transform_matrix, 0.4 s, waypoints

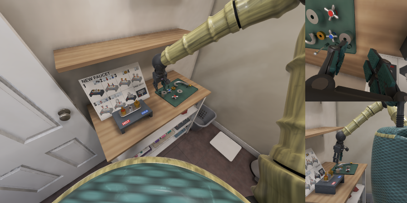R 740 -17 156, 34 -4 -94, -42 89 -19, 48. Base. Head 3 46. Camera 131 4 615, 70 4 -72, 5 -100 0
matrix: -0.842 -0.421 0.338 0.740 -0.459 0.888 -0.038 -0.017 -0.284 -0.187 -0.940 0.156; gripper: 0.048
base: 0.000 0.000 0.000
head: 0.051 0.798

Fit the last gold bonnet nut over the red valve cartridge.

matrix: -0.228 -0.864 0.449 0.787 -0.971 0.236 -0.039 -0.068 -0.072 -0.445 -0.892 0.136
base: 0.000 0.000 0.001
